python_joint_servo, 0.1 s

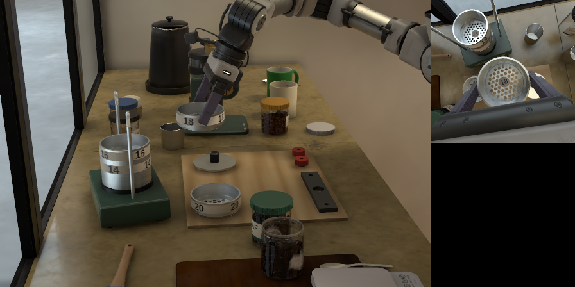R joints 39 107 -84 108 86 -75 -123, 781 163 179, 44 12 -89, 27 -96 0, 101. Torso joints 674. Base. Camera 575 1525 620, 12 -93 -35, -99 -12 -2
arm.servo_j([0.687, 1.865, -1.457, 1.884, 1.497, -1.313, -2.153])
arm.gripper.move(0.101)
torso.move(0.674)
base.move(0.000, 0.000, 0.000)

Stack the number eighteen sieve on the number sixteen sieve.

arm.servo_j([0.557, 1.867, -1.467, 1.704, 1.518, -1.312, -2.269])
arm.gripper.move(0.091)
